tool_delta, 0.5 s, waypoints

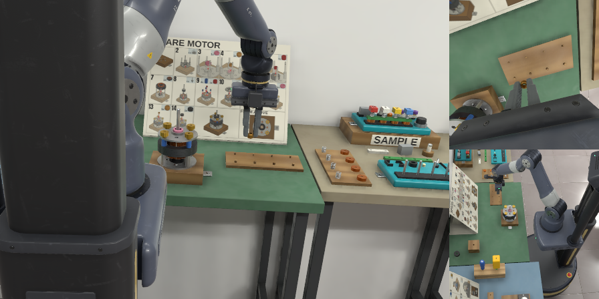R 95 398 1086, 1 100 0, 100 -1 1, 14. Base. Camera 491, 3 38 92, 100 -7 0

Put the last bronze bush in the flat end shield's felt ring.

R440354394501500500486
